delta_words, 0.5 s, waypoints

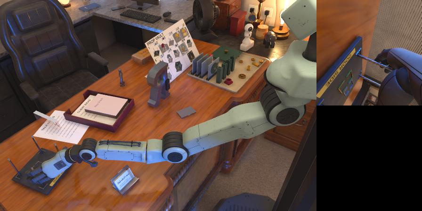R -565 898 703, -69 41 60, -61 12 -78, 115, tips 20 -34 135, 27 146 134, 5 147 135, -16 141 136. Base. Camera 983, -5 65 76, 100 8 0

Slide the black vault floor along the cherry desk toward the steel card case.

R right 27 up 5 near 2 tipaway 2 cw 7 tipright 3t500511507i500490508m500491507r500492506 B500500500
